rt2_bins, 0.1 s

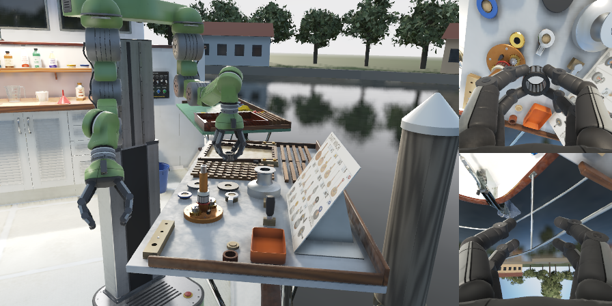R 554 -494 151, 54 -31 -79, 50 87 0, 54, tips 18 -35 146, 18 35 147, -18 35 147, -18 -35 147. L 491 11 196, 0 1 -100, 50 87 1, 18, tips 19 17 145, 18 -16 145, -18 -17 145, -18 18 145. Base. Camera 1275 -889 549, -63 73 -28, 75 66 2

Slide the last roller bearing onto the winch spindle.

0 128 128 128 128 128 128 145 128 128 128 128 128 128 128 128 128 128 128 128 125 110 131 128 128 128 250 128 128 128 128 128 128 128 128 128 128 128 128 128 128 128
